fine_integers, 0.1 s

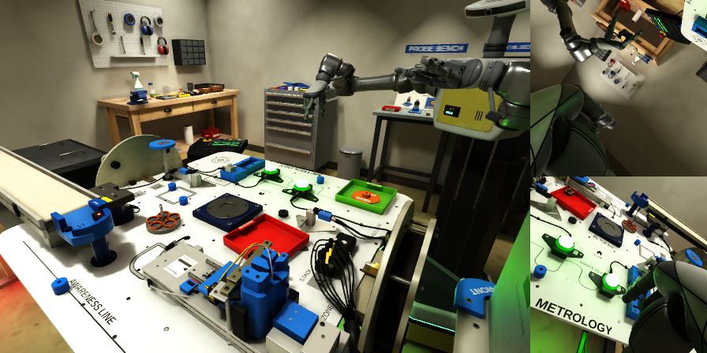R 595 -318 212, 0 0 -100, 94 34 0, 74, tips 9 -10 133, 17 112 134, 7 47 81, -11 43 71. L 637 179 419, 91 -33 25, 31 94 11, 73, tips 9 10 133, 16 -110 135, 7 -47 80, -10 -44 71. Base. Camera 1233 710 450, -34 -85 -40, -93 37 0
59548,-31776,21176,-17991,-25700,7,7359,874,-1016,13299,1681,11237,13384,652,4689,8053,-1089,4335,7124,63659,17931,41943,3033,12830,-1931,7263,873,1019,13299,1637,-11032,13488,659,-4697,8021,-1038,-4366,7116,0,0,0

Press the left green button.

59549,-31789,21181,-17992,-25701,5,7373,878,-986,13311,1679,11231,13386,654,4688,8046,-1026,4370,7112,65119,18924,36272,-1487,18338,-4190,7251,877,991,13309,1628,-11246,13459,661,-4698,8015,-1036,-4367,7110,0,0,0
